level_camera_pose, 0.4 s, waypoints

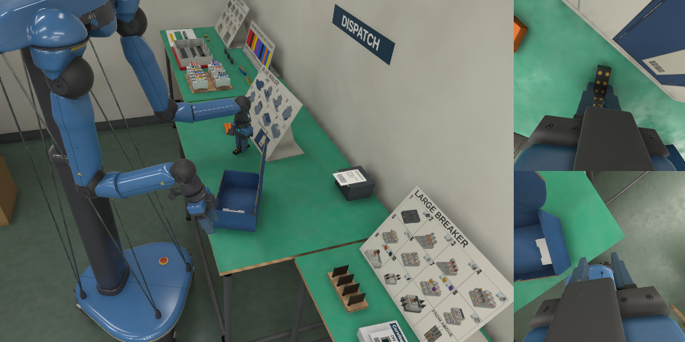R -111 940 890, 34 94 -4, -13 0 -99, 44. L -31 1061 1493, 0 100 0, 76 0 -65, 22. Base. Camera 1076, 2 63 78, 100 -4 0
R472735473534594496487500401044 L492765623500600500576500435022 B500500500

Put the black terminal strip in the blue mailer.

R472735473534594496488500401044 L492762623500600500575500434014
